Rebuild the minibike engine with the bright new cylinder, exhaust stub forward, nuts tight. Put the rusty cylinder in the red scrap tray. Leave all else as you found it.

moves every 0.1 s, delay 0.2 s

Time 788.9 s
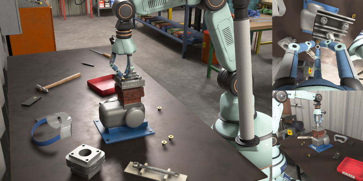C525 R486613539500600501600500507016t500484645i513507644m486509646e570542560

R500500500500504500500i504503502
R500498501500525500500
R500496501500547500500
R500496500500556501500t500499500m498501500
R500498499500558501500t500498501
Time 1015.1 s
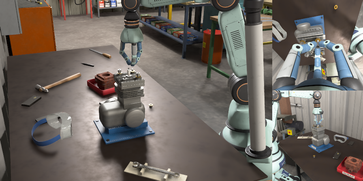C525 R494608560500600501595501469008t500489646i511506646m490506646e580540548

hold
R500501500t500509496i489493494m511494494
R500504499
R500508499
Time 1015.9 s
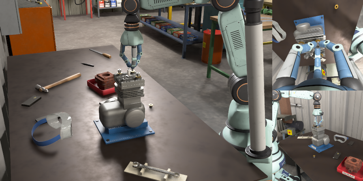C525 R494611559500600501595501469008t500489646i511506646m490506646e580540548

R500504500m508495495
R500504500t500508496i490494494m509494494
Rt500510495i488493493m512493493
Rt500511495i487491492m514492492
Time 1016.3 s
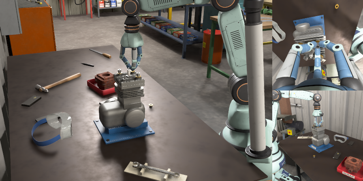C525 R494613559500600501595501469008t500489646i511506646m489506646e580540548

Rt500512494i485491491m515491491
Ri485490490
R500501500500503500500t500511494i486491491
R500501500500523500500m514492492
R500501500500544500500
R500501500500554500500
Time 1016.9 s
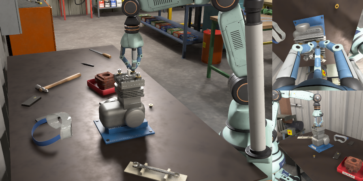C525 R494613559500600501594501467008t500489646i511506646m489506646e580540549

R500501500500556500500
R500501500500557500500
R500501500500556500500
R500501500500556500500
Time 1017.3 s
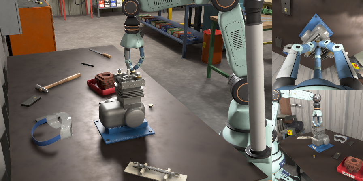C525 R494613559499600501539501408008t500489646i511505646m490506646e580540548

R500501500500555500500
R500501500499556500500
R500501500499556500500
R500501500500556500500
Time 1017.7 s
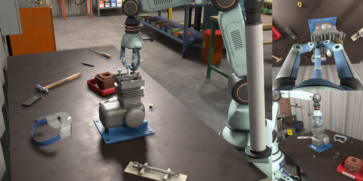C525 R494613560500600501466501406008t500489646i511505646m490506646e580540548

R500501500500556500500
R500501500500555500500
R500501500500556500500t500511495i485493492m513491492
R499501500500556500500
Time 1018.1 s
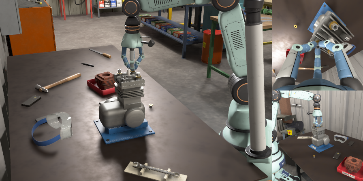C525 R494613559499600501404500473008t500489646i511505646m490506646e580540549

R499501500500557500500
R499501500500557500500
R499501500500556500500t500510495i487494492m512492493
R499501500500556501500i488494493m511493494
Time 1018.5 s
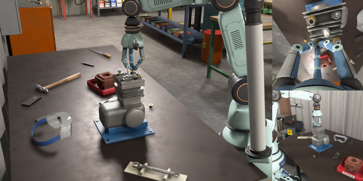C525 R494613559500600501410499545008t500489646i511506646m490505646e580540548

R499501500500556501500t500509496i489494494
R500501500500556500500m511494494
R499501500500556500500i490495494
R499501500500557500500t500508496m510494495
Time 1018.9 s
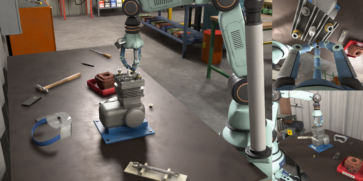C525 R494613559499600501483499599008t500489646i511506646m489505646e580540548

R499501500500557500500i491495495m509494495
R499501501500556500500t500507496
R500501501500556500500
R500501500500556500500
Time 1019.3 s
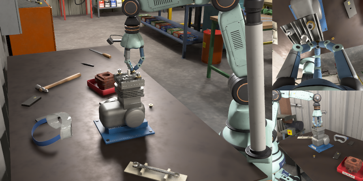C525 R494613559500600501554500584008t500489646i511506646m489506646e580540548

R499501500500552500500t500506497i492496496m508495496
R499501500500532500500t500502499i497499499m503498499
Rt500499500i501501500m499500500
Rt500497500i503502500m497501500
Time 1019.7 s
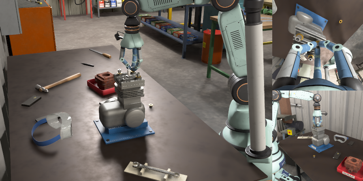C525 R494613559500600501598500517008t500489646i511506646m489506646e580540549

R500501500500500500500t500495500i504502500m495502500
Rt500491500i506504500m493504500
Rt500494500i504503500m495503500
hold
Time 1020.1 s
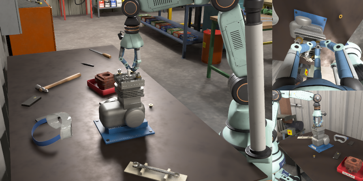C525 R494613559500600501600500507016t500485646i514508646m486507646e580540549

Rm500501500
hold
hold
R500498500500475500500
R500495500500450500500
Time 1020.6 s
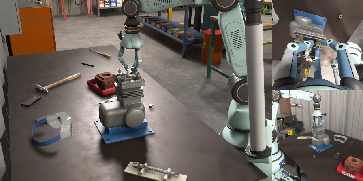C525 R494613559500600501600500507025t500480646i517510646m482510646e580540549

R500495500500442500500
R500497500500442500500
R500499500500440501500
R500499501500441501500
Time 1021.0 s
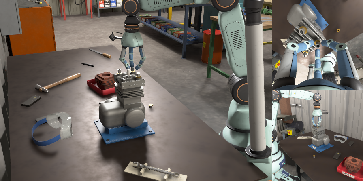C525 R494611559500600501564500577025t500480646i517510646m482510646e580540548

R500499501500442500500
R500500500500441500500
R500500500500441500500
R500500500500441500500
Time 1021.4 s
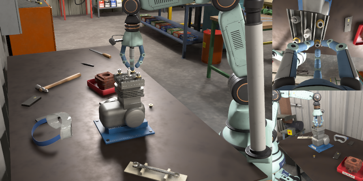C525 R494611559499600500481499598025t500480646i517510646m482510646e580540548

R500500500500442500500
R500500500500441500500
R500500500501442500500
R500500500501440500500
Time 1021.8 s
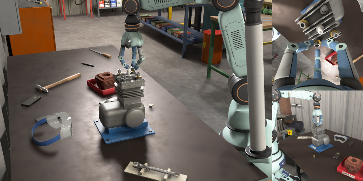C525 R494611559499600500412499548025t500480646i517510646m482510646e580540548

R500500500500441500500
R500500500500440500500
R500500499500440500500i502499501
R500500499500442500500
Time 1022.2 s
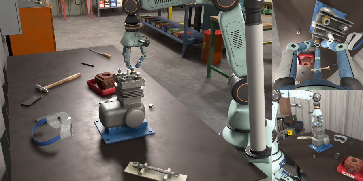C525 R494611560499600501404499472024t500480646i516511646m482510646e580540548

R500500500501442500500
R500500501501442500500
R500501500500440500500
R500502500500440500500
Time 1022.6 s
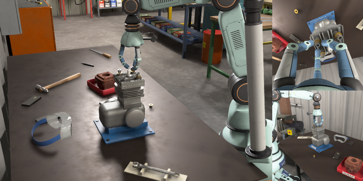C525 R494611559499600501471501404025t500480646i518510647m482510646e580540548

R500503500500441500500
R500504500501446500500t500504500i496497500m504498500
R500504500501465500500
Ri496497500m504500501
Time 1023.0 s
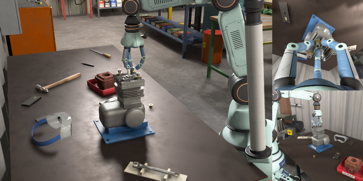C525 R494612559499600500546501411025t500480646i518510647m482510646e580540549

Rt500504501i495498500m504500501
R500500499500500500500t500504501i496498500
Rt500502500i499500500m501501500
R500500500t500503497i493496496m507497496
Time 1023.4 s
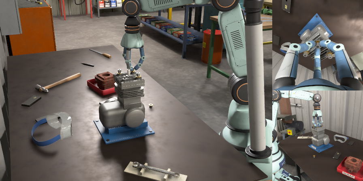C525 R494613559499600501563501422013t500485647i513507647m487506647e580540548

Rt500502500i498499500m502500500
Rt500501500i497498499m502499499
Rt500508497i489494494m511495494
Rt500515492i480489487m520489487
hold
Rt500512493i483490488m517491489
R500500500500504500500t500510494i485491490m515492491
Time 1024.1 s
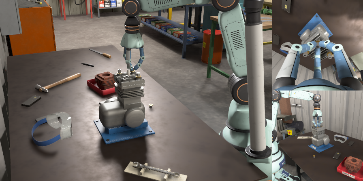C525 R494613559499600501563501422008t500489646i511506646m490505646e580540548

R500500500500524500500t500510495i485492491m514493492
R500499500500546500500i485492491m515492491
R500499500500557500500t500512493i482491489m517491489
R500500500500559500500
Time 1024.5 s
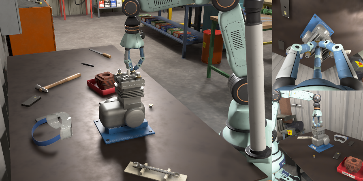C525 R494613559499600501532501405008t500488646i511506646m490505646e580540548

R500500500499559500500m516491490
R500499500499558500500
R500499500500559500500t500513493i481490488m518490489
R500500500500560500500t500514492i480490487m518490487
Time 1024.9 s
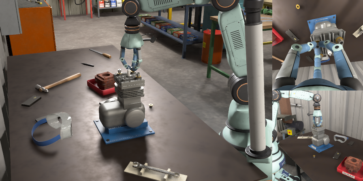C525 R494613559499600500447500415008t500489645i511506646m490505646e580540549

R500499500500559500500
R500499500500559500500m518490488
R500499500500560500500
R500499500500559500500
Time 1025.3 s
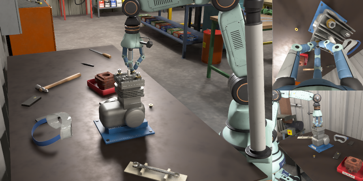C525 R494613559499600501403500477007t500489645i511506646m490505645e580540549

R499499500500559500500
R499499500500560500500
R499499500500559501500
R499499500500559501500
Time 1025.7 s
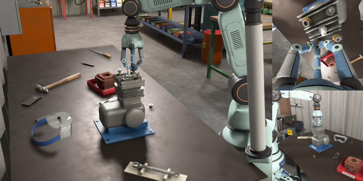C525 R494613559500600501421499561007t500488646i511505646m490505646e580540549

R499499500500558500500
R499499500500559500500
R499499500500558500500
R499499500500559501500
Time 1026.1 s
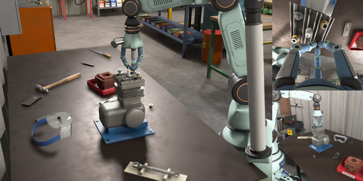C525 R494613559500600501509499600007t500488645i510506646m490505646e580540548

R499499500500560501500
R500499500500559500500
R499499501500559500500
R499499501500556500500t500511495i485493491m514492491
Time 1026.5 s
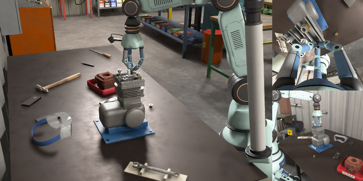C525 R494613559499600501575500566007t500489645i510506646m490505646e580540548

R500499500500534500500t500504498i495497497m505497497
R500499500500512500500t500499500i501500500m499500500
Rt500497500i503501500m498501500
Rt500495500i504502500m496502500
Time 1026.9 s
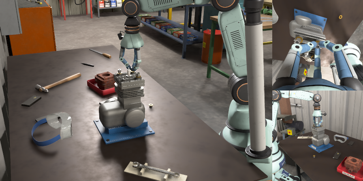C525 R494613559500600501600500508009t500488646i511506646m489506646e580540548

Rt500492500i506504500m494504500
Rt500494500i505503500
hold
Rt500499500
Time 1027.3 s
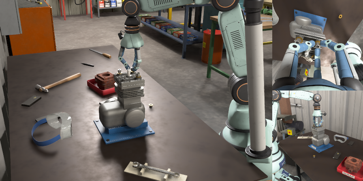C525 R494613559499600501600500507020t500482646i516509646m485508646e580540549

Rt500500501
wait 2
R500498500500475500500
R500496500500450500500
R500496500500442500500
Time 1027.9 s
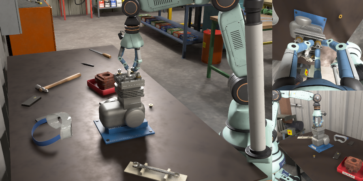C525 R494613559500600501600500507025t500480647i518510646m482510646e580540549

R500497500500441500500
R500498500500440500500
R500499500500442500500
R499500500500441500500
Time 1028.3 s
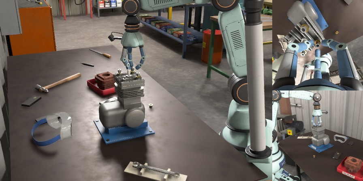C525 R494611559500600501564500577025t500480647i518510646m482510646e580540548

R499500500500440500500
R500500500500440500500
R500500500500441500500
R500500501500441500500
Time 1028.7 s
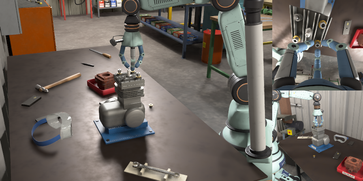C525 R494611559500600501481499598025t500480647i518510646m482510646e580540548

R500500501500441500500
R500500500500440500500
R500500500500442500500
R500500500500442500500
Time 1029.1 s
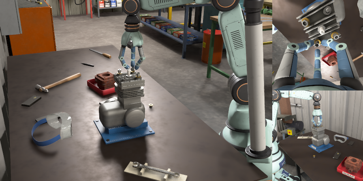C525 R494611559499600501407499537025t500480647i518510646m482510646e580540548

R500500500500441500500
R500501499500441500500
R500500499501441500500
R500500500501442500500
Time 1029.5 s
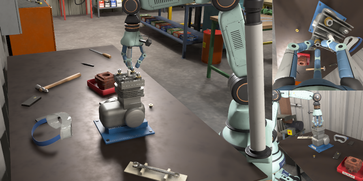C525 R494611559499600500413499451025t500480647i517510646m482510646e580540549

R500500500500441500500
R500501500500441500500
R500502500501442500500
R500504500501441500500
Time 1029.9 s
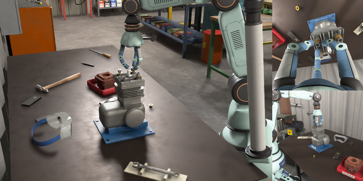C525 R494611559499600500482500402025t500480647i518510646m482510646e580540548

R500505500500445500500t500505500i497498500m504498500
R500503500500466500500
R501501500500488500500t500505500i496498501
Rt500505500i496498501m505501501
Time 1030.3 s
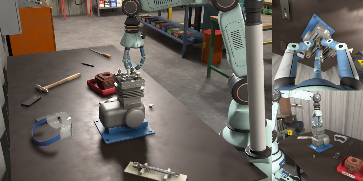C525 R493613560499600501560501420021t500482647i517510646m483506646e580540549

R501501499i496498500m504500501
Rt500503499i497498498m502500499
Rt500508496i489494494m510495495
Rt500510495i487493493m512494493
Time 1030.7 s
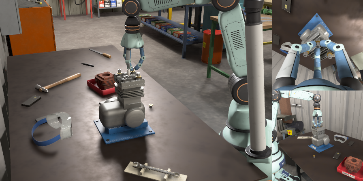C525 R494613559499600501563501422012t500487647i513508647m488506647e580540549

Rt500510495i487493493m512493493
Rt500511494i486492492m513493492
hold
R500499500500504500500m514493492
R500499500500524500500t500511494
R500499500500546500500t500512494i486491491m515492491
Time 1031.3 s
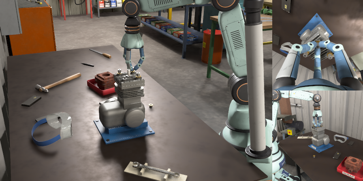C525 R494613559499600501563501422008t500489646i511507646m489505646e580540549

R500499500500557500500t500513493i484491490m515490490
R500499500500558500500t500514492i482490488m517489488
R500499500500559500500
R500499500499560500500i482491488m516489489
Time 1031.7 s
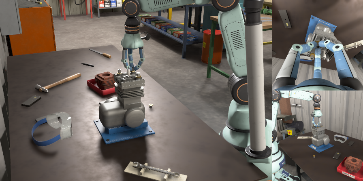C525 R494613559499600501500501400008t500489646i511506646m490506645e580540548

R500499499499558500500
R500499499500559500500
R500499500500559500500
R500499500500559500500t500515491i481492488
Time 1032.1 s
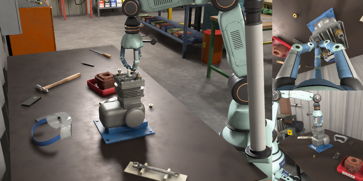C525 R494613559499600501429500429007t500489646i511505646m490506645e580540549

R499499500500559500500m517489488
R499499500500559500500i481491488
R499499500500559501500t500516491m517488488
R499499500500559501500i480491487m518488487
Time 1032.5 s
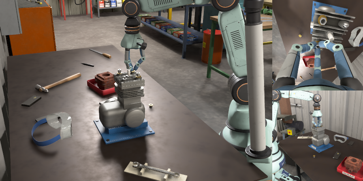C525 R494613559500600501401500510007t500489646i511506645m490505645e580540548

R499499500500559500500
R499499500499560500500
R499499500500559501500
R499499500500559500500
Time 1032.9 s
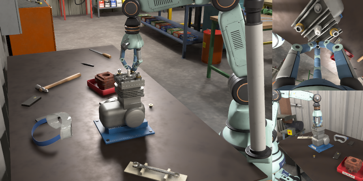C525 R494613559500600501455499589007t500489646i510506645m489505645e580540549

R499499500500558500500
R499499501500558500500
R500499501500559500500i482490488
R500499501500559500500
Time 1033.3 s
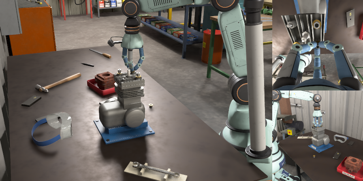C525 R494613559500600501540500592007t500489646i510506645m489505645e580540549

R500499500500559500500
R500499500500555500500t500512494i486492492m514491491
R500499500501534500500t500504498i495497497m505497497
R500499500501512500500t500499500i501501500m499500500
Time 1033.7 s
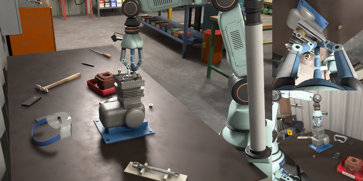C525 R494613559500600500593500537007t500489646i510506645m489505645e580540549

R500499501500502500500t500497500i502502500m497501500
Rt500495500i503503500m495502500
R500500500t500493500i505504500m494503500
Rm495503500
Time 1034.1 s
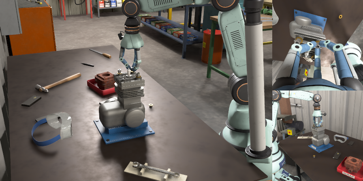C525 R494613559499600501600501507012t500487646i512507646m488507646e580540549

Rm497502501
hold
Ri501500501m500501501
hold
